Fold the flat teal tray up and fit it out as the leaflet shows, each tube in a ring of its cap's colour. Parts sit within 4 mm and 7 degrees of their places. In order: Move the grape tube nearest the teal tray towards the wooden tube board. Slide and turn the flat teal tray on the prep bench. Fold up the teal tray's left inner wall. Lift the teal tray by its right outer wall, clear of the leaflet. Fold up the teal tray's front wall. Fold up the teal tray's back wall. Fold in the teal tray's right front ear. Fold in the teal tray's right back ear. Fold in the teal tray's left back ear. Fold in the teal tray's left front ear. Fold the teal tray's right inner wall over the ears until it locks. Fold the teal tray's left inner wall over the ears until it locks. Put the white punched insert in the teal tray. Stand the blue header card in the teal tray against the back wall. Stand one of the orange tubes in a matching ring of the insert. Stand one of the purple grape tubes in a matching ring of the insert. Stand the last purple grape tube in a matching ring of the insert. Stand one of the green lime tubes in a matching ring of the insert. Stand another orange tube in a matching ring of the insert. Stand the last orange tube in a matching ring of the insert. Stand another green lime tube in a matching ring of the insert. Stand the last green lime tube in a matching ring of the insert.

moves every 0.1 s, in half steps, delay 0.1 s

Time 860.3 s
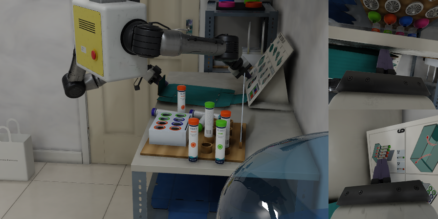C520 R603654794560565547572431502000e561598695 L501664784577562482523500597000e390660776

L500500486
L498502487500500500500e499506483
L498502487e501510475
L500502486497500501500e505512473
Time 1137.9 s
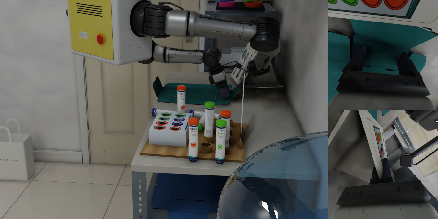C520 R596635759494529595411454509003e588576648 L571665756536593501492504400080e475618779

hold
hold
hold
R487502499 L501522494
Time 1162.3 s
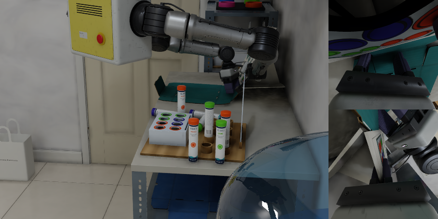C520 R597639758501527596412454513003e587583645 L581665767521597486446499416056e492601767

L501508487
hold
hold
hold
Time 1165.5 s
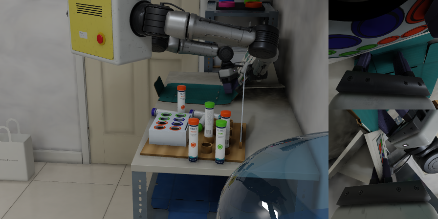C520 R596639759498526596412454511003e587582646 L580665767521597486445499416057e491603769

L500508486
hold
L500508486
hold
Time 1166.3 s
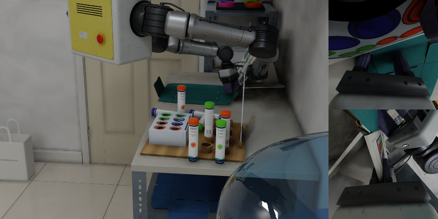C520 R596639758498526597412453510003e587581647 L580665766521597486445499416058e490603769

L499510483
hold
hold
L499510483
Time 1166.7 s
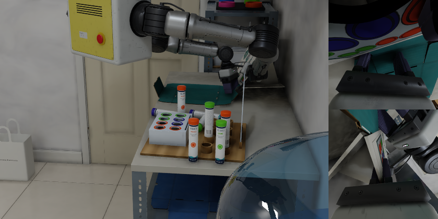C520 R596639758497526597412453510003e587581647 L580665766520597486445499416058e490603769

L499510483
L499510483499504497507
L500510481
L500510481
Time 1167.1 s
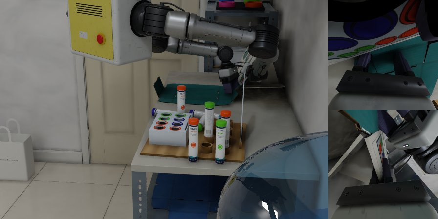C520 R596639758497526597412453510003e587581646 L580665765521597486445500416059e490604770

hold
L500510481
hold
L498510480
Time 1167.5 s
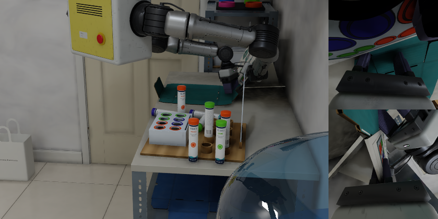C520 R596639758497526597412453510003e587581647 L580665765521597486445500416059e490604770

hold
hold
L498512480
hold
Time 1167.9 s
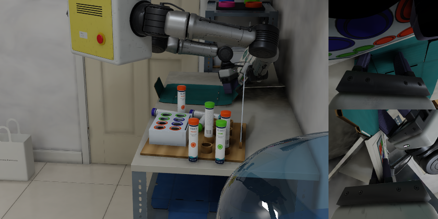C520 R596639758497526597412453510004e587581646 L580665765521597486445499416059e490604770

hold
hold
L500512481
R507506507 L501512479499502497500
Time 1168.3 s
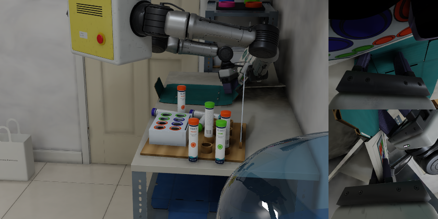C520 R596639758497526597412454510004e587581646 L579664765521597486445499416059e490604770

hold
hold
R506504509
hold
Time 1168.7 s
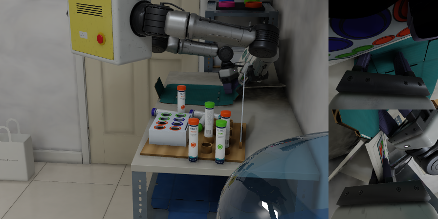C520 R596639758497526597412453510004e587581646 L580664764520597486446499416059e490604770

hold
hold
hold
hold
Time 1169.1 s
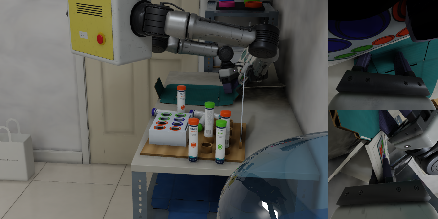C520 R596639758497526597412454510005e587581647 L579664764520597485445498416059e490603769

hold
hold
hold
hold
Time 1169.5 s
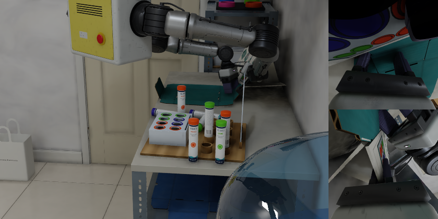C520 R596639758497525597412454510004e587581646 L579664764520597486445499416059e490604770

hold
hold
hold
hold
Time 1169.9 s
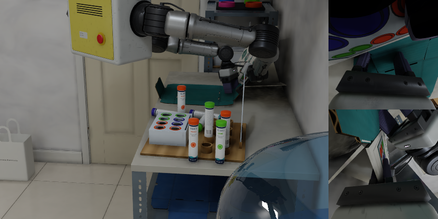C520 R597639758498525597412454510004e587581646 L580664764520597486446499416059e490604770

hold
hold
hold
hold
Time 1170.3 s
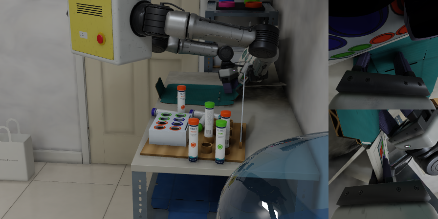C520 R597639758498525597412453510004e587581646 L579664764520597486446499416060e490603770

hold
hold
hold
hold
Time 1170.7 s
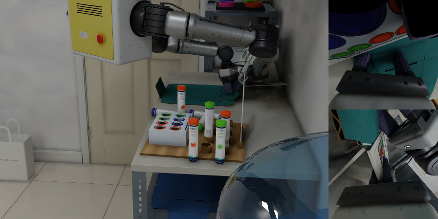C520 R596639758497525597412454510004e587581647 L580664764520597486445499416060e490603770

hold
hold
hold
L500516481
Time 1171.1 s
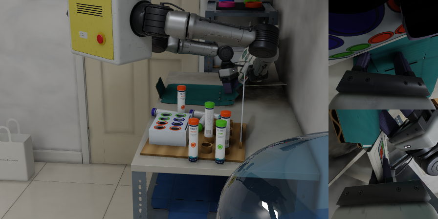C520 R597639758498526597412454510005e587581647 L579664764520597486445499416060e490603770

hold
hold
hold
hold
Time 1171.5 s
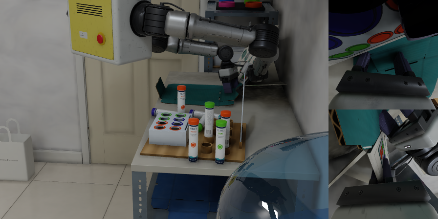C520 R596639758497526597412453510005e587581647 L579664764520597486445499417060e490603770

hold
hold
hold
hold
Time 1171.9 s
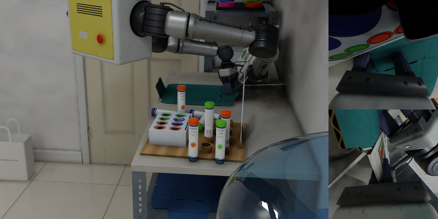C520 R596639758497526597412453510004e587581647 L579664764520597486445499417060e490603770

hold
hold
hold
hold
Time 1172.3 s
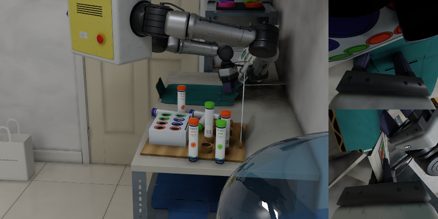C520 R596639758497526597412453510005e587581647 L579664764519597486444499417060e490603770

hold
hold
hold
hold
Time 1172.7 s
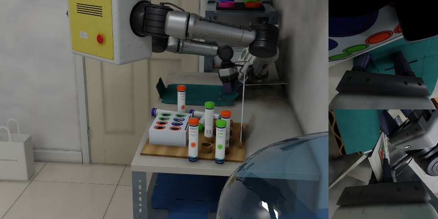C520 R597639758497526597412453510005e587581647 L579664764519597486444499417060e490603770

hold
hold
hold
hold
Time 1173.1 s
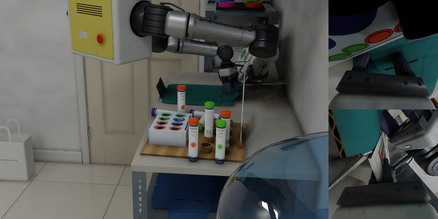C520 R596639759497526597412453510005e587581647 L579664764519597485444499417060e490603770

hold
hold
L500518481
L500518481
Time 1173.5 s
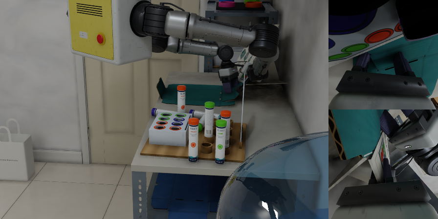C520 R596639758497526597412453510005e587581647 L579664764519597486444499417060e490604770

hold
L498518480
L498518480
L497518482
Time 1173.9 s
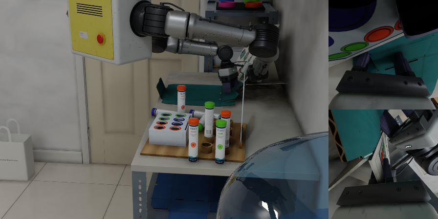C520 R596639758497526597412453510006e587581647 L579664764520597485445498417060e489604771

L497518482
L497518482
L497518482
L497518482
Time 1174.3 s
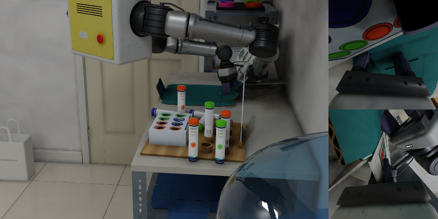C520 R596639758497526596412453510007e587581647 L578664764520597485445499417061e488605772

hold
L497518482
L498518480
L497518482
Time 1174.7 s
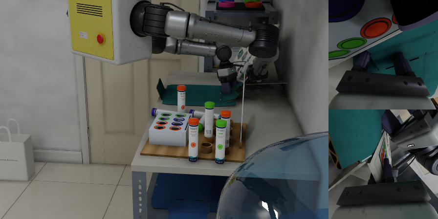C520 R596639758497526596412453510008e587581647 L578664764520597485445499417061e488605773

hold
hold
hold
hold
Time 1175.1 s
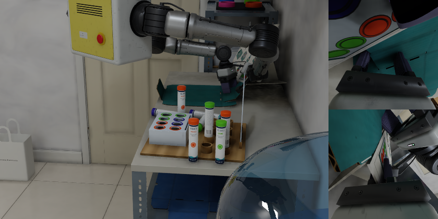C520 R596639758497526597412453510008e587581647 L577664764520597485445498417060e487605773

L500518481
hold
hold
hold
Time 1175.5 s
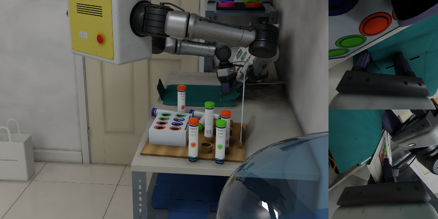C520 R596639758497526597412453510008e587581647 L577664764520597485445498417061e487606773

hold
hold
hold
hold
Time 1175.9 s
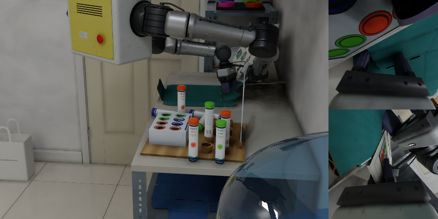C520 R596639758497526597412453510008e587581647 L577664764520597485445498417060e487606773

L500518481
hold
hold
hold
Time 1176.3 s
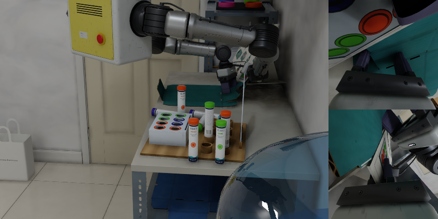C520 R596639758497526597412454510009e587581647 L577664764520597485445498417061e487606773

L500518481
hold
hold
L500518481
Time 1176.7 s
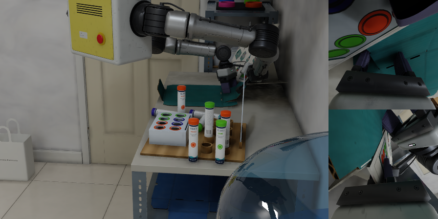C520 R597639758497526597412454510009e587581647 L577664763520597484445498417061e487606773

hold
hold
L502518482
hold
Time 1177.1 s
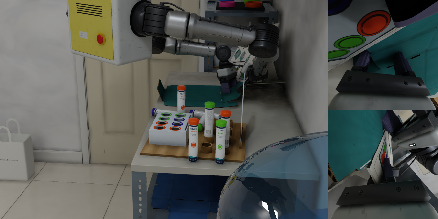C520 R596639758497526597412454510009e587581647 L577664763520597484445498417060e487606773

hold
hold
hold
hold
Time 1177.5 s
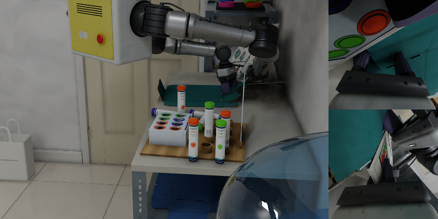C520 R596639758497526597412454510010e587581647 L577664763520597484445498417061e487606773

hold
hold
hold
hold
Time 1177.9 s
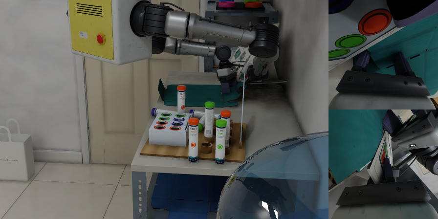C520 R596639758497526597412454510010e587581647 L577664763520597484445498417061e487606773

L500520481
hold
hold
hold
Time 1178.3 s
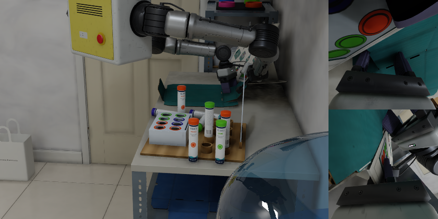C520 R596639758497526597412454510009e587581647 L577664763521597485445499416061e487606773

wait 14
L499518483
L499516483
L500514486
L498512487
R506506509495508497500 L499510490500500500500
R507508507 L498508492
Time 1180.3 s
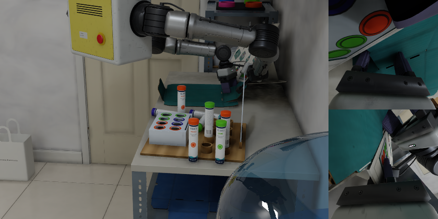C520 R596639758497526597412454510009e587581647 L578663763521597485445499417061e487606773

R509510508494508494500 L499506494
R509512508 L498504496
R510514506495508492500
R512518507494508491500 L497502498
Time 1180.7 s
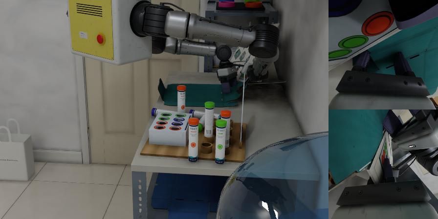C520 R597639758497526597412454510009e587581647 L578663763520597485445498416060e488605773

R512520507495508490500 L496500500
R513522506493508489500 L495498504
R514522504493506489500 L494494506
R516524505492506486500 L493494507
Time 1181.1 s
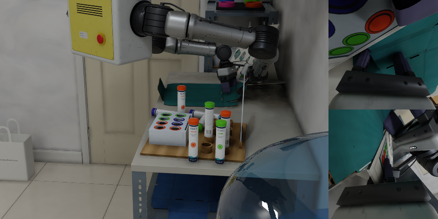C520 R597641758498526597411455510010e587583647 L577663764520597485446498416059e487605774

R517522503 L491494506
R516518501491506488500 L493494503
R516516501491506488500 L496496500
R516514501490506486500
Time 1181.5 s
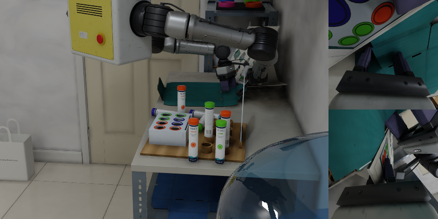C520 R597643759499525597410457510012e587585648 L576662766521597485445499416056e486605776

R513514498
hold
R514512497
hold
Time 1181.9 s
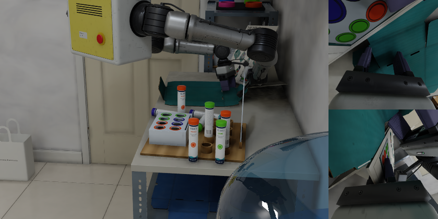C520 R598643759500525597410459511012e587585648 L576662766521597485445499417056e486605776

hold
hold
hold
hold
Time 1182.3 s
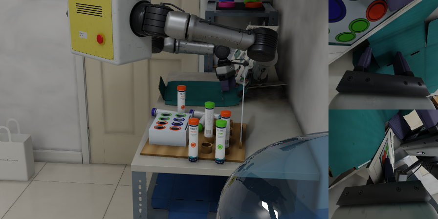C520 R598643759500525597410458511012e587585648 L576662766521597485445499417056e486605776

hold
R510508499494504491510 L496494502
R508506498 L492486505
R506504499494502494500 L489480507
R504504500498502496500 L489478510500498500495
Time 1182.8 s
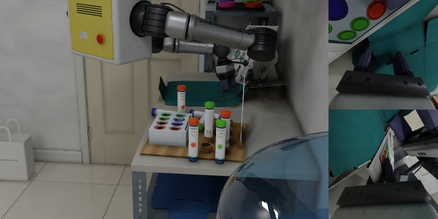C520 R597643759499525597409459510011e587584649 L575660766521597485445499417055e484605779

R504504500498504496503 L492482509498494499500
R500498500497502498500 L494490510499492497487e489496521
R495498497496494500500 L497496512498488496500
R493496496496488502500 L498496515499484494482
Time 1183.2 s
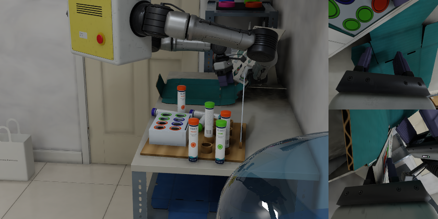C520 R597643759499526597409459510015e587584649 L573657768523596486449500414049e482605783

R493494496494484501497 L498498515499484494500
R490494496494482501500 L498500515499484494492
R490494496496484502500 L498502515497484493500
R493494496496486502500 L499500513497486493493
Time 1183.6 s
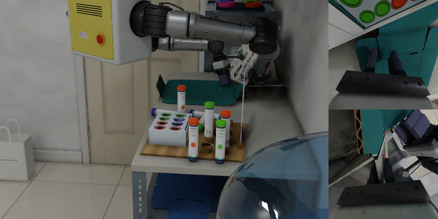C520 R595642758487529595409458500011e588576653 L573656772528595488460500408027e478607786

R499490497 L498502515499484494500
R506484501 L498500515499484494493
R511478502500500500503 L498500515499484494500
R511476505 L497500517499484494495
